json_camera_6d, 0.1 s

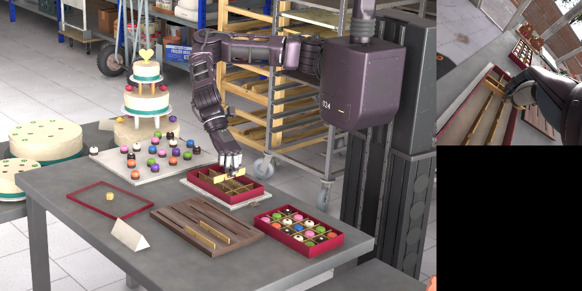R 30 70 1913, -5 93 37, 59 33 -74, 0, tips 12 33 105, 20 46 105, 6 47 105, -8 34 53, -17 34 48. Base. Camera 828, 3 -93 -37
{"arm": {"position": [0.030, 0.070, 1.913], "rotation": [0.807, -0.187, 0.561, 0.589, 0.328, -0.739], "gripper": 0.000, "thumb": [0.012, 0.033, 0.105], "index": [0.020, 0.046, 0.105], "middle": [0.006, 0.047, 0.105], "ring": [-0.008, 0.034, 0.053], "little": [-0.017, 0.034, 0.048]}, "base": [0.000, 0.000, 0.000]}

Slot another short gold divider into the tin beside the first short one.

{"arm": {"position": [0.029, 0.074, 1.914], "rotation": [0.807, -0.192, 0.559, 0.589, 0.333, -0.736], "gripper": 0.000, "thumb": [0.013, 0.037, 0.104], "index": [0.019, 0.044, 0.105], "middle": [0.006, 0.045, 0.105], "ring": [-0.008, 0.034, 0.053], "little": [-0.017, 0.034, 0.048]}, "base": [0.000, 0.000, 0.000]}
